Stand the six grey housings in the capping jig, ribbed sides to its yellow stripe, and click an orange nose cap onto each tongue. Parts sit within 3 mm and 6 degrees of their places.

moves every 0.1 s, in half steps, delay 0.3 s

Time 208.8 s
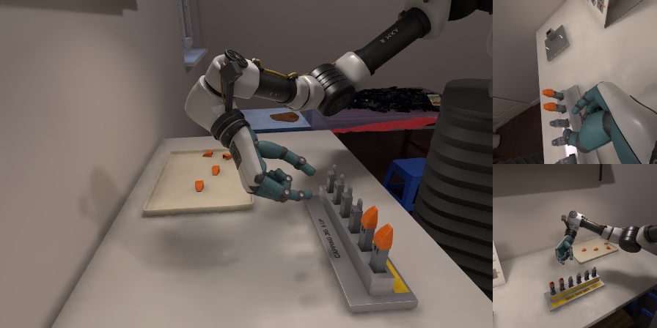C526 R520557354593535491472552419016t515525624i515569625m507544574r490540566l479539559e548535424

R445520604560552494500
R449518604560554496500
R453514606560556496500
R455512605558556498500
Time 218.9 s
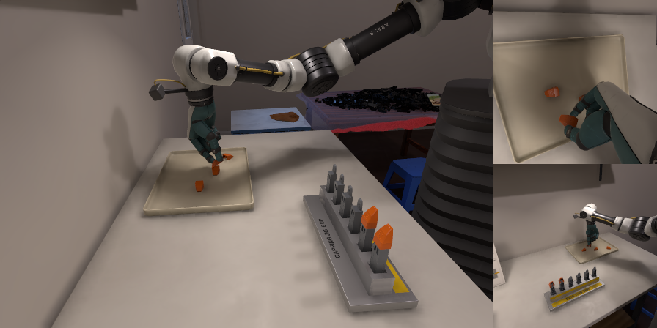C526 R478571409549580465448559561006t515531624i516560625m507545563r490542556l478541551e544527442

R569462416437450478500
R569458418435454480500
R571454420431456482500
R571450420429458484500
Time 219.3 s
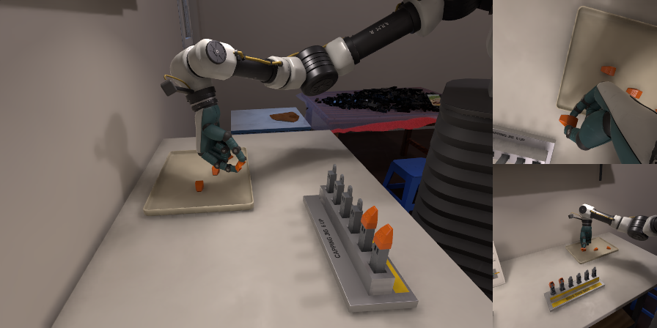C526 R494565389579550464448586504006t515531624i516560625m507545563r490542556l478541551e543527440

R575446420428460486500
R576446422428464488500
R578444425426468492500
R582442427424472492500
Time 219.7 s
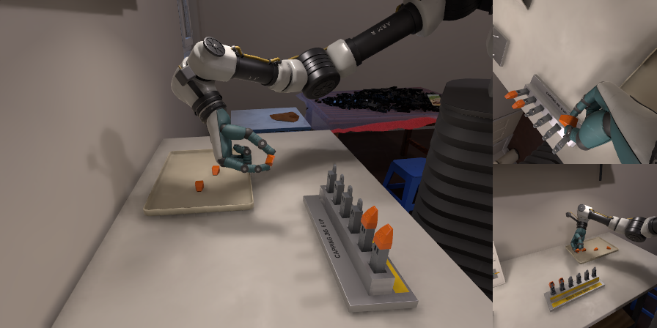C526 R507557374593527474464582456006t515531624i516560625m507545563r490542556l478541551e543528436

R582440435426476492500
R578442443430480494500
R565452456442486496500
R551464468456490495500
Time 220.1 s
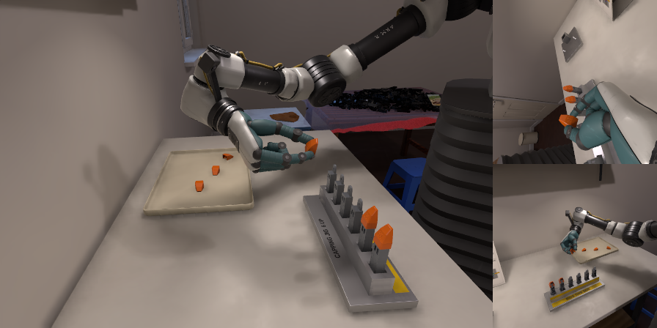C526 R525544357599509492489543411006t515531624i516560625m507545563r490542556l478541551e546532430

R533474483472494495500
R520484491484498497500
R512490496492500498500
hold
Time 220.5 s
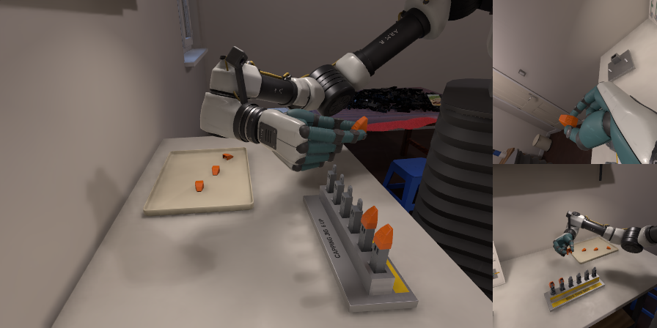C526 R538534348600504501501503400006t515531624i516560625m507545563r490542556l478541551e549537426

hold
hold
hold
hold
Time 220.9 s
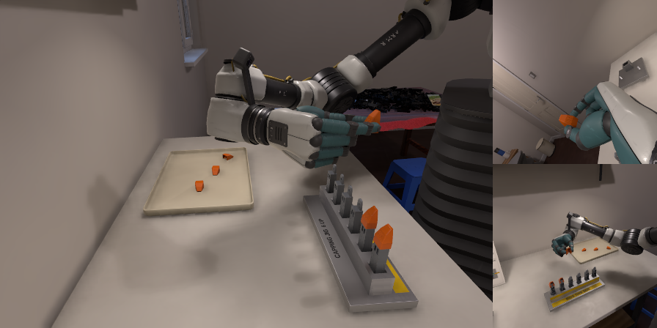C526 R540532347600502502502495400006t515531624i516560625m507545563r490542556l478541551e550538425

R502498500
hold
R502498500
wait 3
R504502502
R502516502e498518500
R502536500502500500500e496536500
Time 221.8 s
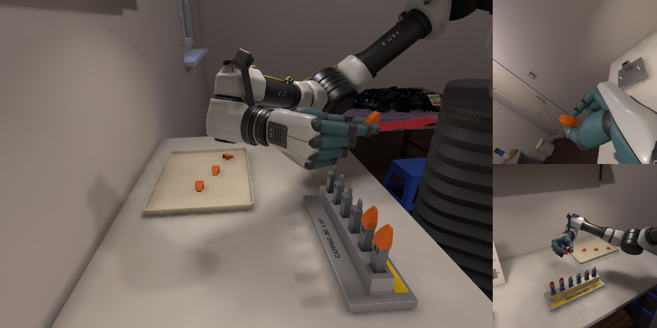C526 R540532347600502502502495400006t515531624i516560625m507545563r490542556l478541551e550538425

R502550500e496550500
R502550500e496548502
R504542500e494544504
R504532502e492542504
